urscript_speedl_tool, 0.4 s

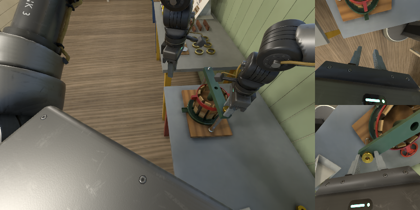R 282 451 293, 0 100 0, 32 0 95, 39. L 60 370 428, 1 100 -1, -38 0 -93, 34. Base. Camera 682, 0 82 57, 100 0 0

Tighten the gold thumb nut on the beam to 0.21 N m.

speedl(in_tool([0.000, 0.000, 0.001, 0.00, 0.00, -1.97]), a=5) # right
rq_move(165) # right
speedl(in_tool([0.000, 0.000, 0.000, 0.00, 0.00, 0.00]), a=5) # left
rq_move(177) # left
set_base([0.000, 0.000, 0.000])
